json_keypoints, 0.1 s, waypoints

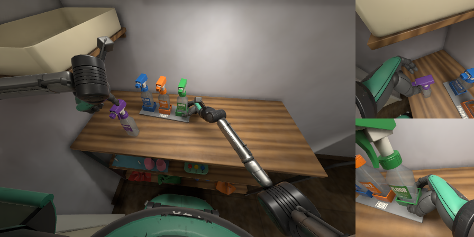R 585 24 38, 10 73 -67, 99 -14 0, 46, tips 15 15 124, 23 76 126, 5 77 125, -10 43 56, -22 42 51. L 403 287 256, 45 -1 -89, -5 -100 -1, 43, tips 15 -18 125, 24 -76 125, 6 -75 125, -10 -40 66, -22 -39 60. Base. Camera 126 7 545, 62 8 -78, 11 -99 -1
{"right": {"points": [573.5, -64.4, 118.2, 552.7, 28.2, 37.6, 618.3, 19.2, 37.5], "thumb": [14.6, 15.4, 124.1], "index": [22.8, 76.4, 125.5], "middle": [5.2, 76.8, 125.4], "ring": [-10.0, 43.1, 55.5], "little": [-21.8, 41.6, 51.0]}, "left": {"points": [349.5, 288.2, 363.4, 402.0, 255.9, 255.8, 404.9, 318.5, 256.7], "thumb": [14.8, -17.9, 124.5], "index": [24.0, -75.7, 125.4], "middle": [6.3, -75.4, 125.3], "ring": [-9.6, -40.0, 66.2], "little": [-21.5, -38.9, 59.6]}, "base": [0.0, 0.0, 0.000]}

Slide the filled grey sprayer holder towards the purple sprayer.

{"right": {"points": [597.6, 8.1, 118.1, 582.2, 99.5, 37.5, 633.5, 93.5, 37.5], "thumb": [22.0, 55.8, 111.9], "index": [22.0, 54.5, 120.3], "middle": [5.9, 56.6, 118.2], "ring": [-10.3, 42.6, 55.6], "little": [-21.1, 41.0, 51.6]}, "left": {"points": [350.7, 288.9, 363.0, 402.8, 255.4, 255.3, 406.3, 319.2, 256.1], "thumb": [14.8, -17.4, 124.6], "index": [23.8, -76.0, 125.1], "middle": [6.3, -75.5, 125.3], "ring": [-9.6, -40.1, 66.3], "little": [-21.4, -39.0, 59.6]}, "base": [-0.1, -0.1, -0.001]}
